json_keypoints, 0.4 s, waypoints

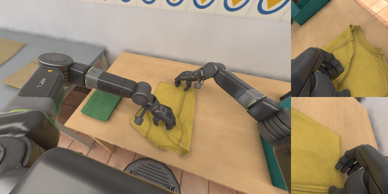R 603 -32 28, 8 0 -100, 36 93 3, 36, tips 15 21 124, 21 72 125, 4 72 125, -12 73 122, -27 75 109. L 321 23 28, -4 0 -100, -4 100 0, 38, tips 15 -21 124, 21 -73 125, 4 -73 125, -13 -74 121, -28 -75 109. Base. Head 18 51. Camera 88 24 565, 56 20 -80, 32 -95 -2
{"right": {"points": [593.5, -32.3, 147.4, 592.8, -57.8, 26.9, 612.8, -5.9, 28.6], "thumb": [14.9, 21.5, 124.3], "index": [21.1, 72.0, 125.0], "middle": [4.0, 72.2, 125.0], "ring": [-12.4, 72.6, 121.6], "little": [-27.5, 74.8, 108.8]}, "left": {"points": [325.0, 23.0, 147.8, 319.5, 51.8, 27.9, 321.8, -6.0, 27.8], "thumb": [15.0, -20.6, 124.1], "index": [21.2, -73.3, 125.2], "middle": [3.9, -73.4, 125.4], "ring": [-12.6, -73.7, 121.4], "little": [-27.9, -75.4, 109.3]}, "base": [0.0, 0.0, 0.000], "head": [0.322, 0.888]}

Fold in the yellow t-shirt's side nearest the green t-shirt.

{"right": {"points": [588.8, 0.9, 147.0, 590.0, -24.0, 26.4, 612.3, 26.8, 28.9], "thumb": [14.9, 21.6, 124.3], "index": [20.5, 72.7, 125.0], "middle": [4.0, 72.6, 125.3], "ring": [-12.2, 72.1, 121.5], "little": [-27.4, 74.9, 108.8]}, "left": {"points": [326.3, 73.7, 147.8, 318.2, 102.9, 28.2, 322.3, 45.3, 27.7], "thumb": [14.9, -20.2, 123.9], "index": [20.7, -72.9, 125.6], "middle": [4.0, -73.2, 125.5], "ring": [-12.6, -73.9, 121.7], "little": [-27.9, -75.0, 109.3]}, "base": [-0.1, 0.0, 0.000]}
